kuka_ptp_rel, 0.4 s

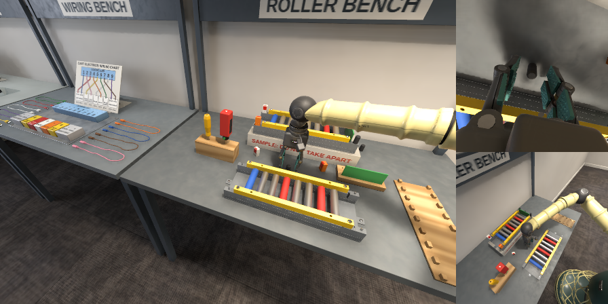R joints 107 34 73 99 103 81 -110, 756 -77 49, -1 -1 -100, -13 -99 1, 48. Torso joints 529. Base. Camera 134 21 541, 77 20 -61, 25 -97 0

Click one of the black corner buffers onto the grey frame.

PTP_REL {A1 -0.48, A2 0.01, A3 -0.39, A4 0.17, A5 -0.51, A6 -0.63, A7 0.14}
